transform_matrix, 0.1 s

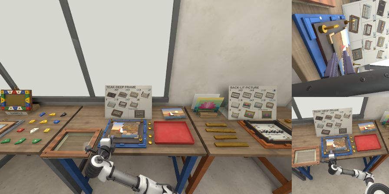R 690 222 58, 92 0 -40, 40 1 92, 14. Base. Camera 260 1 628, 86 1 -51, 1 -100 0
matrix: -0.007 0.398 0.917 0.690 1.000 0.008 0.004 0.222 -0.006 0.917 -0.398 0.058; gripper: 0.014
base: 0.000 0.000 0.000

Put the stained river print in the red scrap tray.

matrix: 0.001 0.549 0.836 0.702 1.000 0.006 -0.005 0.179 -0.008 0.836 -0.549 0.053
